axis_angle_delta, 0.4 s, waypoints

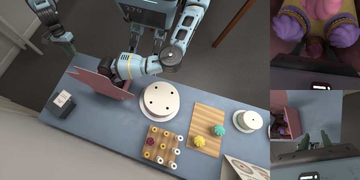R 428 -318 172, 25 24 -94, 12 -97 -22, 40. L 514 -35 41, 21 16 -96, -59 81 0, 66. Base. Camera 732 191 819, -31 -13 -94, -33 94 -2

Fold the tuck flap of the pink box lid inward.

right gripper: 3.6
left position: 0.0 0.0 1.1
base: 0.0 0.0 0.0
